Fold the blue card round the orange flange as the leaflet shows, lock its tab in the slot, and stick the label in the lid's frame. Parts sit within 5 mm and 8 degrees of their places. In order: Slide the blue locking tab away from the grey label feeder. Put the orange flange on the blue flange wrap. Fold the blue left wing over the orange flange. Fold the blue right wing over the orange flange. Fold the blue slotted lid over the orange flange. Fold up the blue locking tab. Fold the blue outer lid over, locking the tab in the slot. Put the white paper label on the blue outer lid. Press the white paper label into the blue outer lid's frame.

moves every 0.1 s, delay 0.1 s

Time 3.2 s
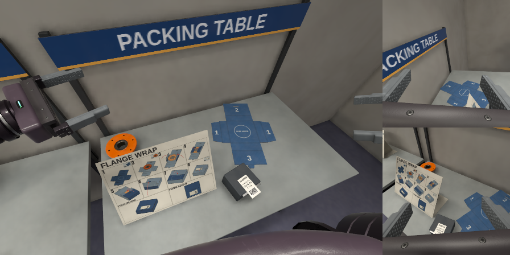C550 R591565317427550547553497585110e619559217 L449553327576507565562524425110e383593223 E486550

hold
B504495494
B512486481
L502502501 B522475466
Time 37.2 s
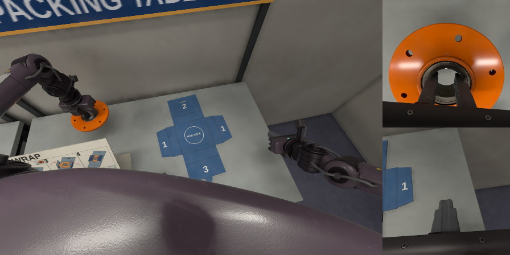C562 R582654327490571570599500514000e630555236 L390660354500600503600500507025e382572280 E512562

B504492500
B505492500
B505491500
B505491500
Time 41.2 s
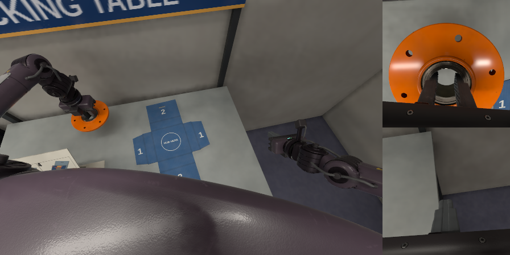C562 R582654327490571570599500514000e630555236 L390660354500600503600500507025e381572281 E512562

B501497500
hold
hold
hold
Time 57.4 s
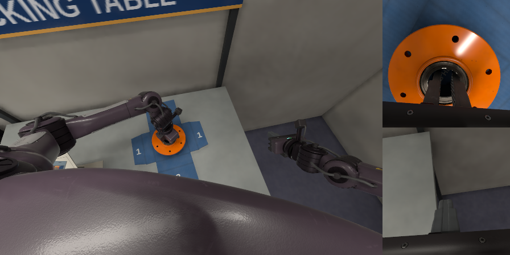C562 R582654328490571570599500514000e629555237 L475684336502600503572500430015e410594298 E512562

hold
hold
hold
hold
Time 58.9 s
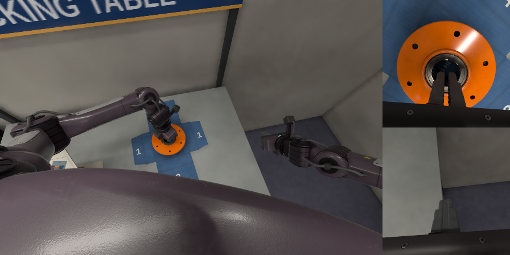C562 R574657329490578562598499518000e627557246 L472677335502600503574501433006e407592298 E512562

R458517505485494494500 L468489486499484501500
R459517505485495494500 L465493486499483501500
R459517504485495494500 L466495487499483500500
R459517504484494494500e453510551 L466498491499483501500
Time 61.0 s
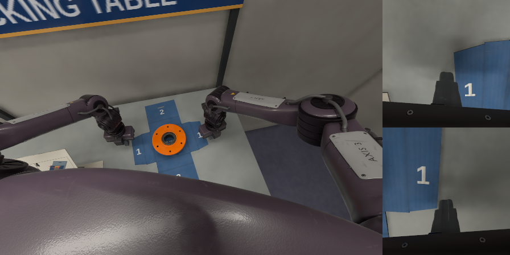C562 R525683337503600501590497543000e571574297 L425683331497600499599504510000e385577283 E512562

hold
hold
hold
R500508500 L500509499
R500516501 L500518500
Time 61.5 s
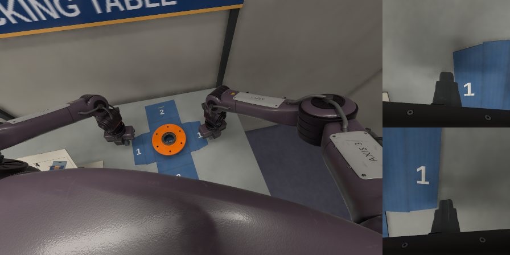C562 R525683337503600501590497543000e571574297 L426683331496600499599504510000e385577283 E512562

R499518500 L500519500
R499514500 L501514500501499500500
R497508498 L504508500
R496503497 L506503500
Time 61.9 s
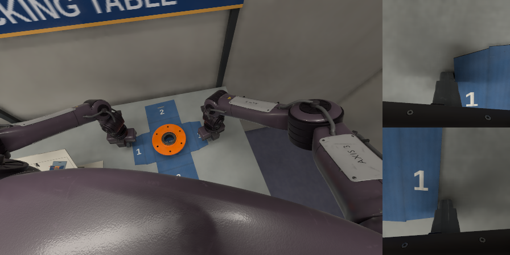C562 R524690338503600501590497544000e566578296 L426690331497600499599504510000e387580283 E512562

R495501497 L507502500
R494500497501499501500 L508500500501500499500
R497498498504500502500 L506498500505500499500
R497496498507500505500 L505496500509500500500
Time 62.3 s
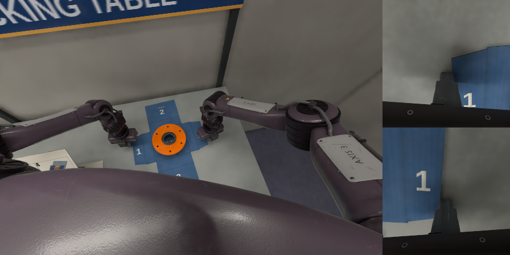C562 R523690338504600502590496544000e566578296 L426690332496600500599504511000e387581284 E512562

R497494498510501509500 L505494500513499499500
R496493498512502512500 L506494500516498498500
R496493498512504513500 L506494500517497498500
R496494497510506513500 L507493500517495497500
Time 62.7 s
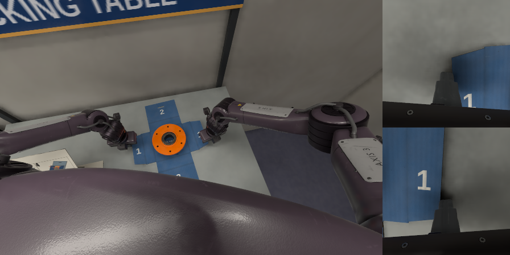C562 R523688338494598517591499541000e580577293 L427688332495598518599502513000e382576279 E512562

R495494497509507514500 L507493500516493496500
R494493497508507515500 L508493500516493495500
R493492497505507516500 L509492501515493493500
R492492496504506517500 L510490501514494491500
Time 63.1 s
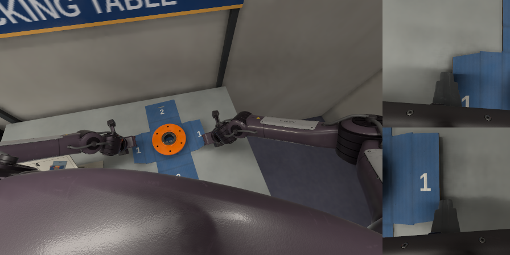C562 R522685337478592533594511532000e593578286 L427685332495591542597494523000e378571274 E512562

R491491496503505518500 L512489501513496490500
R489491496502503518500 L514490502511498490500
R488494495503502515500 L515493502509499491500
R487497495504502513500 L516496502509500492500
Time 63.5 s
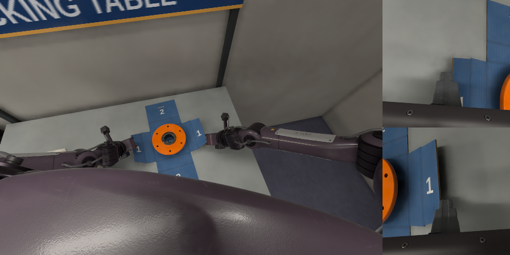C562 R520682337460582540591532525000e601580278 L429681333502581558594478528000e377570271 E512562

R485500494507503511500 L516501502509499494500
R485501493510504508500 L514503502510498496500
R488498493511505505500 L512500502510497500500
R489494494511505502500e497509494 L512495501508498503500
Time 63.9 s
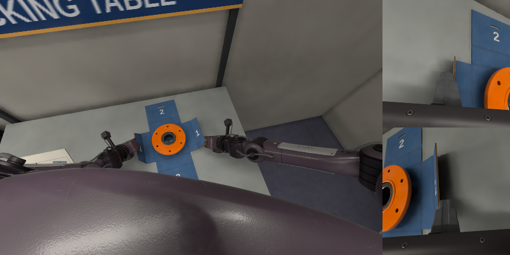C562 R516681336451571551587543524000e603585272 L434680334506572569591467526000e379576269 E512562

R488490494511504500500 L515490502505501504500
R486487493510503499500 L518488503502505505500
R485488493506502498500 L518489503502508505500
R486491493503501497500 L517492503503510504500
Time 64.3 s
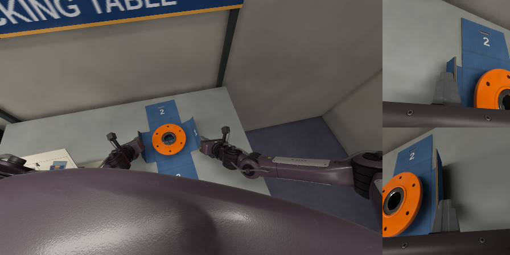C562 R512677334455561565589539525000e601589270 L439677336502567574593471523000e381581268 E512562

R486494493502500495500 L516494503504512504500
R486495493502499494500 L515494503505515505500
R486497493502499493500 L515496503504516506500
R486499493502499491500 L516498503504516506500
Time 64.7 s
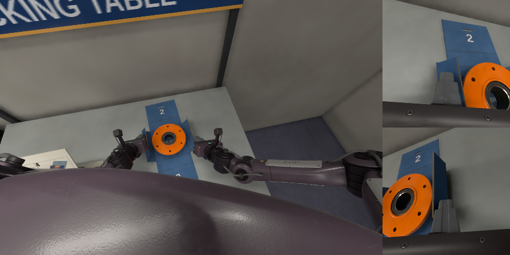C562 R506673333460561569592531525000e598590272 L445674338510563577597478505000e382581269 E512562

R484500492502499490500 L517500504504516507500
R484501492503499489500 L517502504503516508500
R485503492503500489500 L516503504501517508500
R485504493502500490500 L515503504500517507500
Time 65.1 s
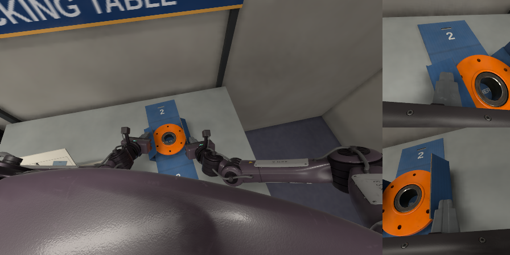C562 R500672331469563571595516527000e592593275 L452673340522561576598490480000e382581271 E512562

R487504493502500491500 L513503503500516506500
R491504494501500493500 L511503503500515505500
R492504495501499495500 L510504503500513503500
R493505495 L509505502500510501500
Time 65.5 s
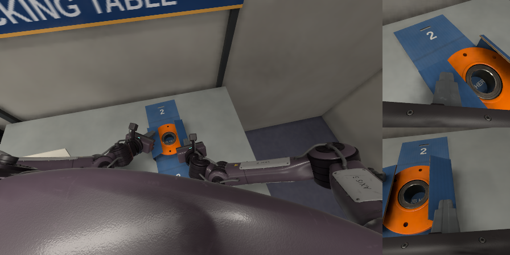C562 R494673329478564574596503527000e583595279 L458674341534563569590499457000e382579274 E512562

R492506495500500498500 L508506502500508500500
R490505494499499499522 L507507502500507500500
R490504494 L504505501
R493503496500500501540
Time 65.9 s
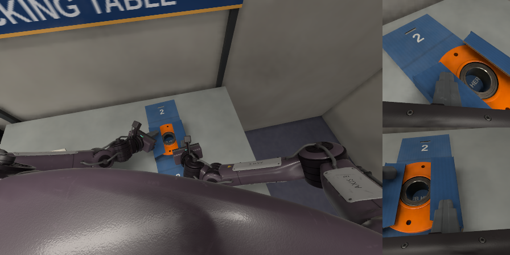C562 R491674328480564574596499527000e579596279 L461676343543564564583499445000e382579276 E512562

R494502496500500501540
R493501496500499500540
R491500496500500500540
R490501496499500500540
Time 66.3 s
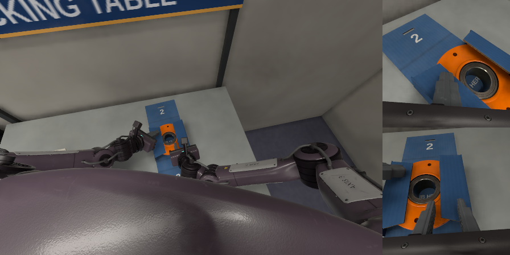C562 R488675327479564574596500527041e576597280 L462676343543564564583499444000e383579276 E512562

R488502496499500500531
R486502495
R486501494
R486502494
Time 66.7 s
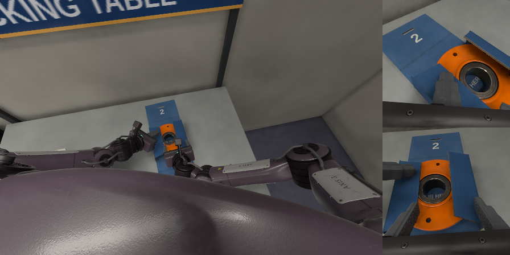C562 R483675326480564574596499527086e572599280 L461676343543564564583499444000e382579276 E512562

R489504496
R492505497 L500500499500500501500
R497506497 L500492501499501502500
R501506499 L500483505499502503500
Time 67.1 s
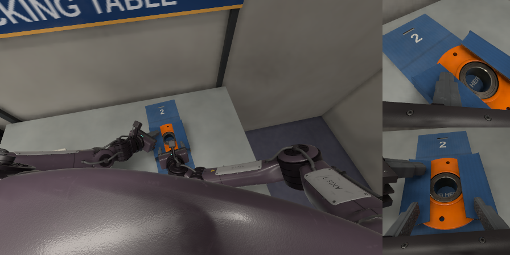C562 R478675325480564574596499527086e567600279 L462676343543564564583500444000e383579276 E512562

R503505499 L499486513498506508500
L499495520496509512500
L498499524495510514500
L498500524495511514500
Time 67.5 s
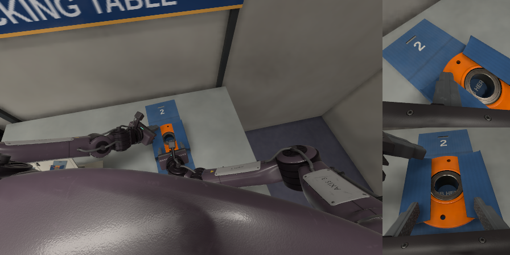C562 R478677324479564574596500527086e567601279 L461671348541571558577507437000e381574279 E512562

L498499524495511514500
L497499523496511515500
L497499523496511515500
L497499524495511515500
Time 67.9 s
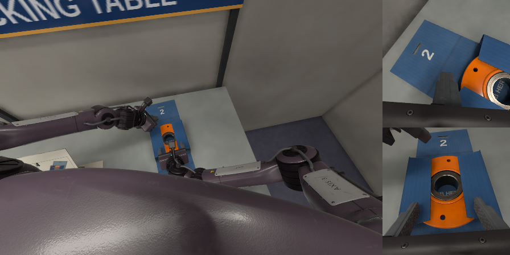C562 R478677324479564574596500527086e567601279 L460671359532582546563518424000e385575286 E512562

L497500526495511515500
L497502527495511515500
L498503527495511514500
L498504529495511514500
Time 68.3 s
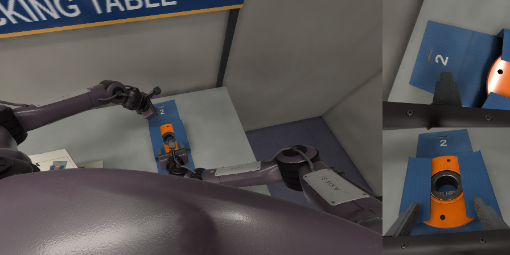C562 R478677324479564574596500527086e567601279 L458671371520591536544525414000e395578297 E512562

L497508533495511515500
L498511536495510515500
L499512533496509512500e550494533
L499513529497508510500e551490528
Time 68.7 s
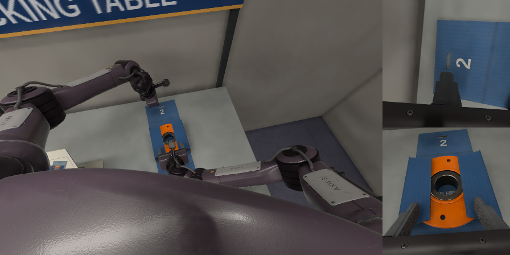C562 R478677324479564574596500527086e567601279 L457674386505596527523525406000e413580311 E512562

L498513527499506509500e556494523
L500515519499504506500e552500511
L500516509500502503500e541506504
L499511502e522505501
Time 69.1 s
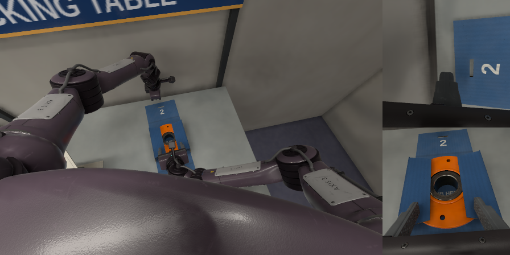C562 R478676324479564574596500527086e567601279 L457680397495597523510523403000e436577320 E512562

hold
hold
hold
hold
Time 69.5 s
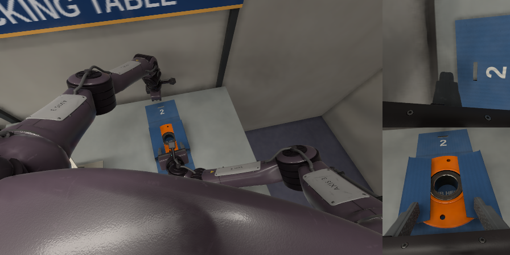C562 R478677324479564574596500527086e567601279 L457683398494597523510524403000e441579320 E512562

hold
L501504499
L501508499500500501500
L501514496
L500513496
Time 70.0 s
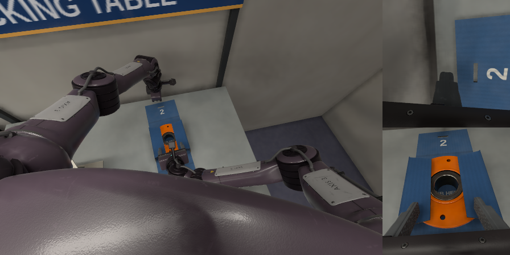C562 R478677324479564574596500527086e567601279 L457685398494597523510524403000e445580320 E512562

L500507500e529505495
L502505501
Re500497498 L501509494e502501497
L501505494500501501500e488494501
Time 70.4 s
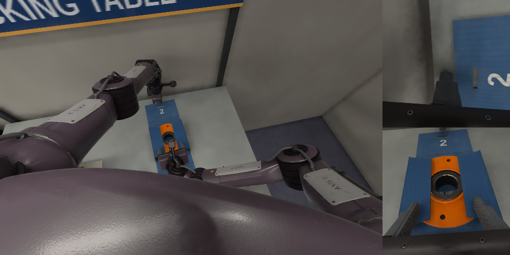C562 R477675324479564574596500527086e567600279 L457687398493597523510524403000e455581318 E512562

L502503493e480489505
L502501494499501499500e479487507
L498502488497500496500e470482510
L490504481495500493500e458482508
